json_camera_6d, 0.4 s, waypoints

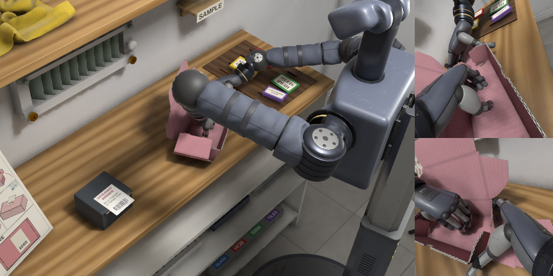R 24 -93 2052, -21 97 -12, -97 -20 13, 96, tips 15 -34 109, 21 131 106, 4 128 110, -12 129 106, -29 121 88. L 2 -24 1998, -5 71 70, -26 67 -70, 34, tips 14 -21 125, 21 -70 125, 4 -70 125, -13 -70 121, -27 -71 109. Base. Camera 2268, 5 -71 -70
{"right": {"position": [0.024, -0.093, 2.052], "rotation": [-0.105, -0.146, -0.984, -0.972, -0.195, 0.132], "gripper": 0.096, "thumb": [0.015, -0.034, 0.109], "index": [0.021, 0.131, 0.106], "middle": [0.004, 0.128, 0.110], "ring": [-0.012, 0.129, 0.106], "little": [-0.029, 0.121, 0.088]}, "left": {"position": [0.002, -0.024, 1.998], "rotation": [0.966, 0.212, -0.150, -0.256, 0.671, -0.696], "gripper": 0.034, "thumb": [0.014, -0.021, 0.125], "index": [0.021, -0.070, 0.125], "middle": [0.004, -0.070, 0.125], "ring": [-0.013, -0.070, 0.121], "little": [-0.027, -0.071, 0.109]}, "base": [0.000, 0.000, 0.000]}

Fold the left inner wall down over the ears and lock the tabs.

{"right": {"position": [0.018, -0.097, 2.051], "rotation": [-0.104, -0.146, -0.984, -0.973, -0.192, 0.131], "gripper": 0.096, "thumb": [0.015, -0.023, 0.117], "index": [0.021, 0.129, 0.108], "middle": [0.004, 0.121, 0.116], "ring": [-0.012, 0.114, 0.117], "little": [-0.028, 0.113, 0.096]}, "left": {"position": [0.001, -0.017, 2.003], "rotation": [0.965, 0.212, -0.153, -0.257, 0.673, -0.693], "gripper": 0.018, "thumb": [0.014, -0.027, 0.124], "index": [0.021, -0.069, 0.125], "middle": [0.004, -0.069, 0.125], "ring": [-0.013, -0.070, 0.121], "little": [-0.027, -0.071, 0.109]}, "base": [0.000, 0.000, 0.000]}
